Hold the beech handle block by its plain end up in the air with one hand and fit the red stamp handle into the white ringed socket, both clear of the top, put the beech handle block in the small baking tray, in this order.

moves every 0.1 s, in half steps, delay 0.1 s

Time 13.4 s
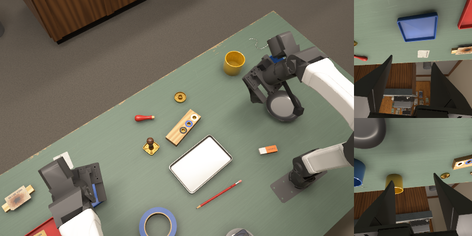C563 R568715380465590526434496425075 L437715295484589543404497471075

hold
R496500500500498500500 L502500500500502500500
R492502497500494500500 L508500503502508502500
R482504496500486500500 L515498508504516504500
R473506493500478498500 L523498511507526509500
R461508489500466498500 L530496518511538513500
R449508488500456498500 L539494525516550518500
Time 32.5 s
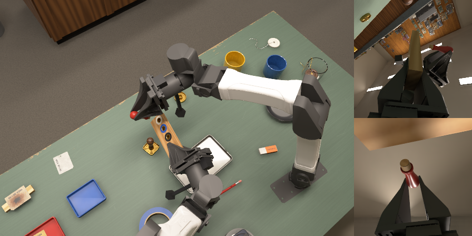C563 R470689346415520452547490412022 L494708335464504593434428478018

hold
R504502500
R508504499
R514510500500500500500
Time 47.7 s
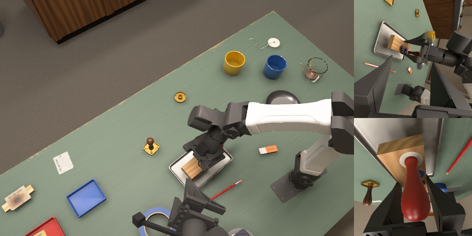C563 R522731327464586465565497424047 L501698298513555583537420547075

hold
R496506504502502500500
R498510502502502498500
R498520502
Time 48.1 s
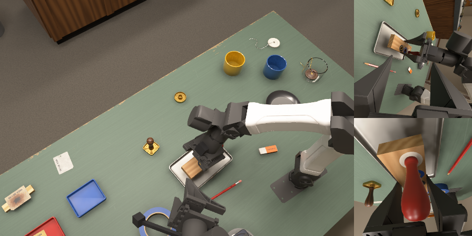C563 R522731328464587466564497423047 L501698298513555583537420547075

R498528502504502496500
R496534502504502496500
R494538501504502496500
R494538503
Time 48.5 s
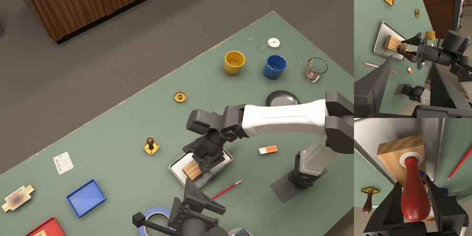C563 R523735327466588467564496423047 L501698298513555583537420547075

R491534505504502498500
R491528505
R489520505
hold
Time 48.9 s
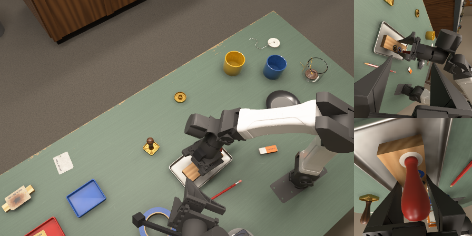C563 R523740327468589468564495423047 L501698298513555583537420547075

hold
hold
R500508504502502500523
hold
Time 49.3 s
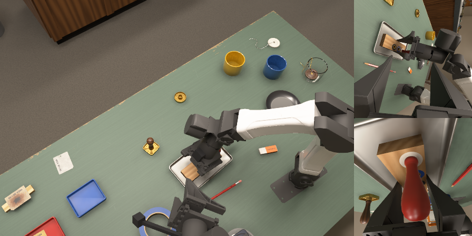C563 R522741327467589467564496423047 L501698298513555583537420547075

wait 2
R498500502
R498492502
R498480502
R498456502
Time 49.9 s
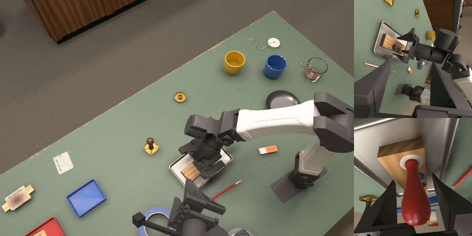C563 R522741328467589468564496423070 L501698298513555583537420547075

R500432502
R506410501
R514398498
R521398496
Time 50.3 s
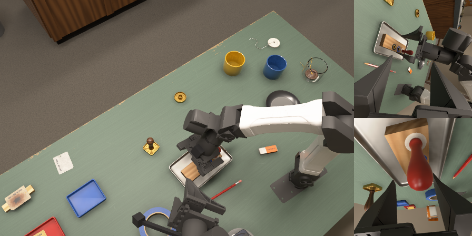C563 R519733328463588469564499423070 L501698298513555583537420547075

R527408495
R529430493
R531452494
R527472493
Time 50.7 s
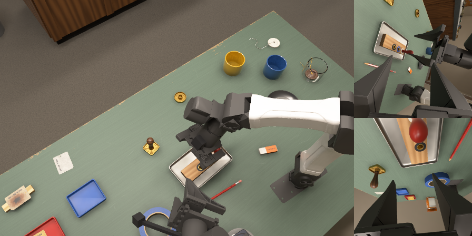C563 R518717329462587469564501423070 L501698298513555583537420547075

hold
R517494496
hold
hold
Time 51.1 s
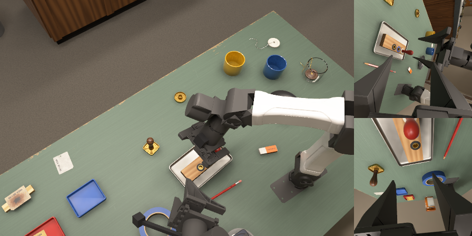C563 R521714328466588468564497423070 L501698298513555583537420547075

hold
hold
hold
hold
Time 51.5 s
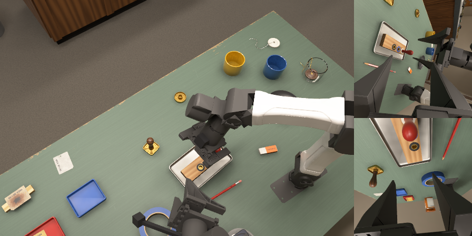C563 R521714328466589468564497423070 L501698298513555583536420547075

hold
hold
hold
hold
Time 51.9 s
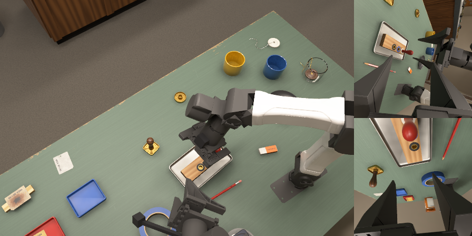C563 R521714328466589468564497423070 L501698298513555583536420547075

done
